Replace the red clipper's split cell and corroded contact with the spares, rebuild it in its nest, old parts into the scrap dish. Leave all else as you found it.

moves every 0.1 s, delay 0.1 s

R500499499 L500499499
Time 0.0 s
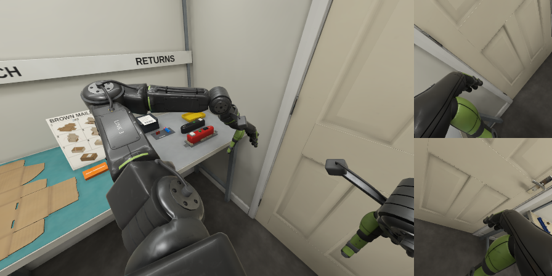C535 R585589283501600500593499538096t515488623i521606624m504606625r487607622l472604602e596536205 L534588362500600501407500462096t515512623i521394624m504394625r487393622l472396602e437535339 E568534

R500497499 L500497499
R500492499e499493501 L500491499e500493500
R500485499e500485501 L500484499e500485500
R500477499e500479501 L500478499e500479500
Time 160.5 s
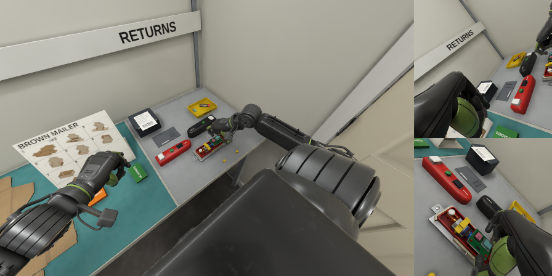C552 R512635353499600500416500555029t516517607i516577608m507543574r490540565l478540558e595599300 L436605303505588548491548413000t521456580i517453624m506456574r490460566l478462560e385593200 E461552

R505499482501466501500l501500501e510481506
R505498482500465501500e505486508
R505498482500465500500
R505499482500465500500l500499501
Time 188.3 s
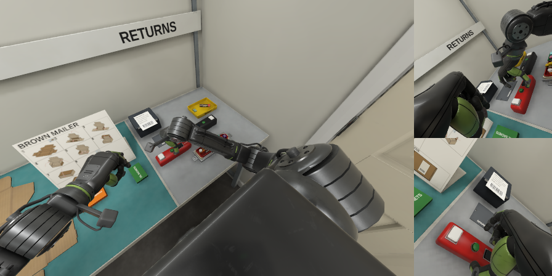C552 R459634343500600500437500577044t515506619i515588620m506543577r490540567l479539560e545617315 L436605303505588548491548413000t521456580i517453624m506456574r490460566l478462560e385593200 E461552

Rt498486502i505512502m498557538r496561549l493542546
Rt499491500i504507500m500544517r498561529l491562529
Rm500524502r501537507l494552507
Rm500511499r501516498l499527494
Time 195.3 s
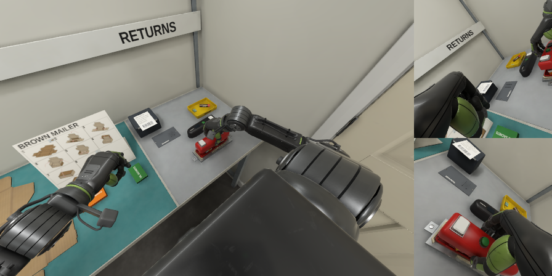C552 R506632352500600500437500577043t516517624i521575625m504575625r488574622l472572609e591599306 L436605303505588548491548413000t521456580i517453624m506456574r490460566l478462560e385593200 E461552

R501502499502497504500
R502504499503497505500
R502504499504498504500
R502504498505500504500
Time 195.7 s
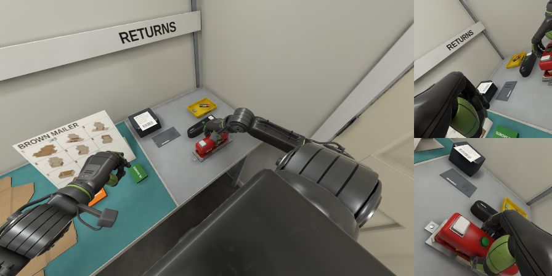C552 R506633352495600502434495575043t516517624i521575625m504575625r488574622l472572609e593599303 L436605303505588548491548413000t521456580i517453624m506456574r490460566l478462560e385593200 E461552

R501504497
R500503498
R499502500
R498501502
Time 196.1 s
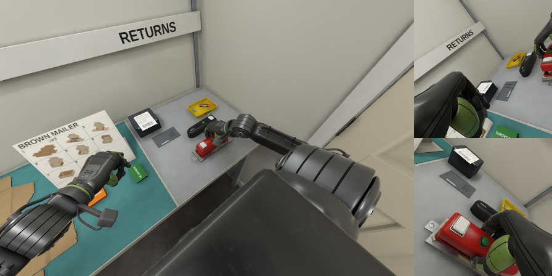C552 R506635352492599507435490575043t516517624i521575625m504575625r488574622l472572609e594601298 L436605303505588548491548413000t521456580i517453624m506456574r490460566l478462560e385593200 E461552

R498500502499500499500
R498500501496499496500
R498501501494500495500
R499502500495500496500
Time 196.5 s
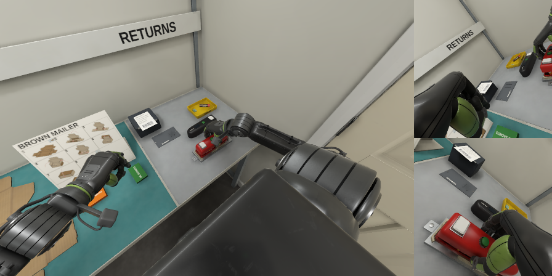C552 R505636353494600504434493575043t516517624i521575625m504575625r488574622l472572609e593601301 L435605303505588548491548413000t521456580i517453624m506456574r490460566l478462560e385593200 E461552

R500503499497500498500
R501504499
R500504499
R500504498
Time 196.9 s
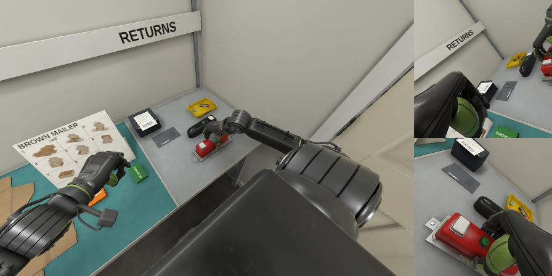C552 R506638353498600499434500575043t516517624i521575625m504575625r488574622l472572609e591600304 L436605303505588548491548413000t521456580i517453624m506456574r490460566l478462560e385593200 E461552

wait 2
R501500499t498532491i500482496l500498500
R500502499t501545483i500474493m500486496r500493498l500497500
R500503499t503554475i499469490m500483495r500492498
R500506499t504556473i499467489m500481494l500497499
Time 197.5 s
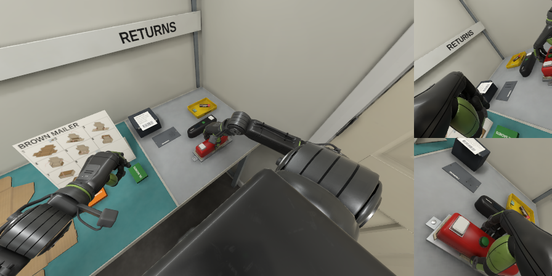C552 R505639353498600499434499575043t516517624i522575625m504575625r488574622l472571609e591601303 L436605304505588548491548413000t521456580i517453624m506456574r490460566l478462560e385593201 E461552

R500510499l500496499
R501513499t504556472
R501516499t506557472i498467489
R501517499
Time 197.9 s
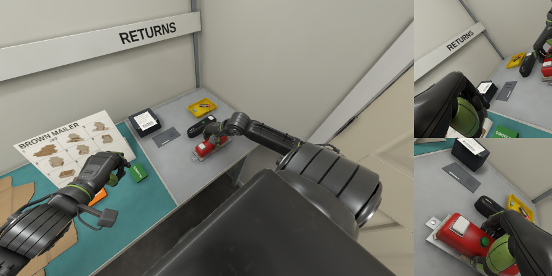C552 R505639354498600500434498575042t516517624i522574625m504574625r487573621l472571609e591602304 L435605304505588548491548413000t521456580i517453624m506456574r490460566l478462560e385593201 E461552

R501515499
R501509499
R501503499
R501500499
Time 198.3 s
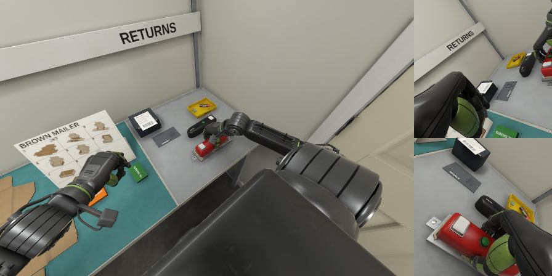C552 R505639354498600500434499575042t516517624i521574625m504574625r487573621l472571609e591602304 L435605304505588548491548413000t521456580i517453624m506456574r490460566l478462560e385593201 E461552

R501498499
R501497499
R501496499
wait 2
R500498499500500500500
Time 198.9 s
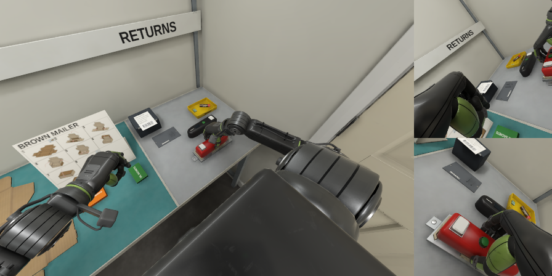C552 R505639352498600498434500575042t516517624i521575625m504574625r487573621l472570609e591601303 L436605303505588548491548413000t521456580i517453624m506456574r490460566l478462560e385593200 E461552

hold
hold
hold
R500499499500500500500
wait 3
Rt503543484i499476493m501487496r501495499
R501497499t500514498i500493499m500496499r500498500l500499500
R501497498501501500500t500499500i500501500m500501500r500501500l500501500
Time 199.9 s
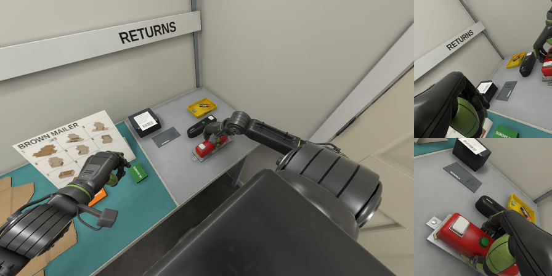C552 R505639353498600498433500575043t516517624i521575625m504574625r488573621l472570609e591601303 L436605303505588548491548413000t521456580i517453624m506456574r490460566l478462560e385593200 E461552

R501497498t500497500i500503500m500503500r500503500l500504500
Rt500495499i500505500m500505500r500506500l500507500
Rt499484499i500518500m500518500r500514500l500520500
R500498499i500519499m500519499r500517500
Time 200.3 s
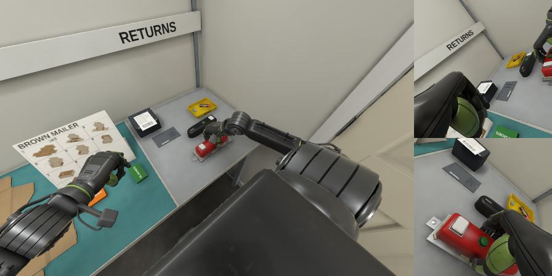C552 R505639353498600499434499575058t516510624i521583626m504582626r487581622l472580610e591601303 L436605303505588548491548413000t521456580i517453624m506456574r490460566l478462560e385593200 E461552

Rt499491500i500510499m500511499r500512500l501511499
Ri500500499m500501499l500504498
Rt500501500i500497500m500498500l500503499
hold
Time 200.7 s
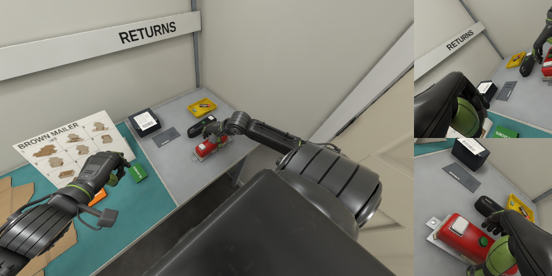C552 R505638353498600499434500575077t515500624i521593625m504593625r487592622l473592608e591601303 L436605303505588548491548413000t521456580i517453624m506456574r490460566l478462560e385593200 E461552

Rt500501500
R500496499
R500484499
R500470501
R502460507500501499500
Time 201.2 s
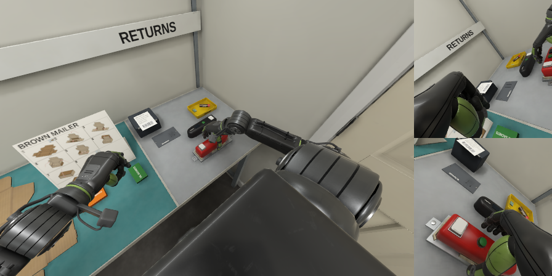C552 R505636353498600499434499575076t515501624i521592625m504592625r487592622l472594608e591600304 L436605303505588548491548413000t521456580i517453624m506456574r490460566l478462560e385593200 E461552

R503457511500502498500
R504463512501502499500
R503474510501502499500
R502487504
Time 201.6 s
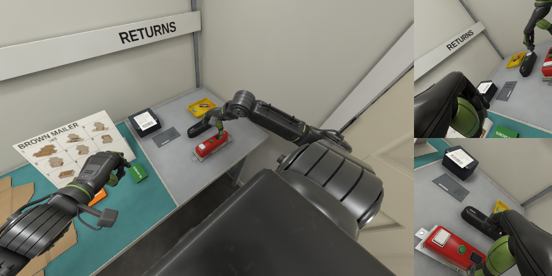C552 R506620357499600500436500577076t515501624i521592625m504592625r487592622l472594608e591593312 L436605303505588548491548413000t521456580i517453624m506456574r490460566l478462560e385593200 E461552

R500495500
hold
hold
hold
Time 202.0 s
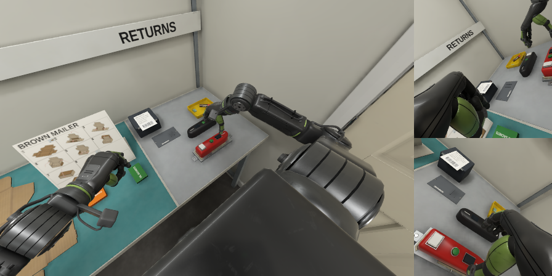C552 R507616358500600500437500577076t515501624i521592625m504592625r487592622l472594608e591592314 L436605303505588548491548413000t521456580i517453624m506456574r490460566l478462560e385593200 E461552

hold
hold
hold
hold
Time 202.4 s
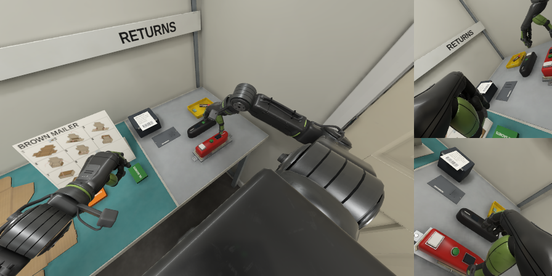C552 R507616358500600500437500577076t515501624i521592625m504592625r487592622l472594608e591592314 L436605303505588548491548413000t521456580i517453624m506456574r490460566l478462560e385593200 E461552

hold
hold
hold
hold
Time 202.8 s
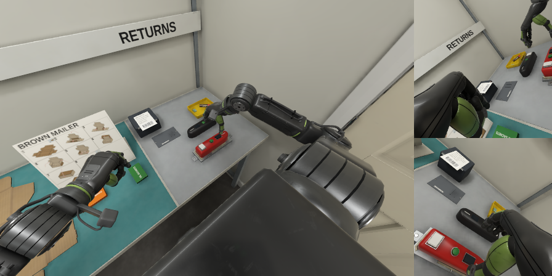C552 R507616358500600500437500577076t515501624i521592625m504592625r487592622l472594608e591592314 L436605303505588548491548413000t521456580i517453624m506456574r490460566l478462560e385593200 E461552

done
